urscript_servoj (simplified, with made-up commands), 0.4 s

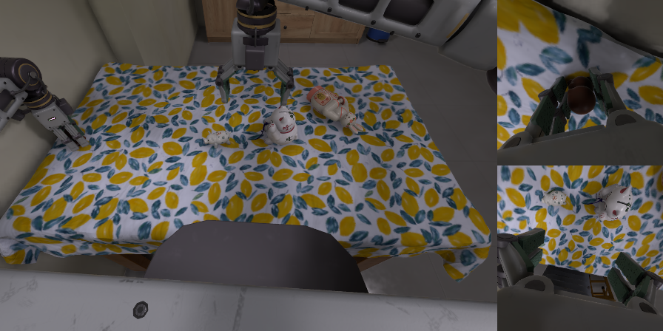R joints 98 22 -84 97 -82 98 -104, 507 19 249, 0 0 -100, 0 -100 0, 112. L joints 27 62 -19 81 -116 95 -49, 551 588 22, 0 -1 -100, 77 64 0, 42. Torso joints 249. Camera 98 7 574, 57 3 -82, 6 -100 0
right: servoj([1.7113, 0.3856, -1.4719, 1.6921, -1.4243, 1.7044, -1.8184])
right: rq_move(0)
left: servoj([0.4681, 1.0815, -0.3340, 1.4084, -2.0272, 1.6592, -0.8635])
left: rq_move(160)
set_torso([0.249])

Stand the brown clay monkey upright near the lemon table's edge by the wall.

right: servoj([1.7109, 0.3847, -1.4722, 1.6903, -1.4244, 1.7043, -1.8196])
left: servoj([0.4667, 1.0789, -0.3381, 1.4057, -2.0340, 1.6520, -0.8633])
left: rq_move(166)
